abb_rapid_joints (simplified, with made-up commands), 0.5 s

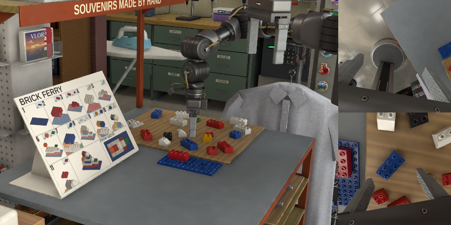R joints 93 76 -112 101 -71 -3 -44, 401 -552 73, 0 0 -100, -38 -92 0, 79. L joints 155 -7 -136 95 -25 60 -159, 457 5 447, 0 0 -100, 0 -100 0, 110. Torso joints 777. Base. Camera 992 965 639, -30 -91 -30, -95 30 3
T_ROB_R: MoveAbsJ [92.9,75.9,-112.2,100.7,-70.7,-2.8,-43.5], v10, fine, tool0;
T_ROB_R: g_MoveTo 79.0;
T_ROB_L: MoveAbsJ [155.3,-7.0,-135.8,94.8,-25.3,60.2,-158.9], v10, fine, tool0;
T_ROB_L: g_MoveTo 110.0;
Set_torso [777.0];
Set_base [0.0,0.0,0.0];

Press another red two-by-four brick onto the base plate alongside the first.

T_ROB_R: MoveAbsJ [93.6,86.1,-112.2,98.7,-71.3,-2.3,-76.7], v200, fine, tool0;
T_ROB_R: g_MoveTo 83.3;
